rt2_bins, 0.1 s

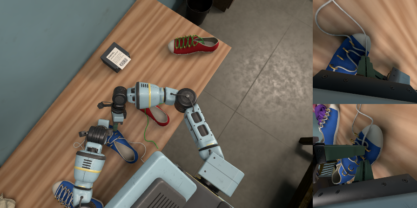R 565 -125 51, -23 68 -70, 64 -44 -63, 3. L 596 -98 71, 17 -14 -98, 46 -87 20, 1. Base. Camera 350 -181 1175, 10 -16 -98, -80 -60 1

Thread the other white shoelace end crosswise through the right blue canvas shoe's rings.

0 128 128 128 128 128 128 255 128 128 128 128 128 128 255 128 128 128
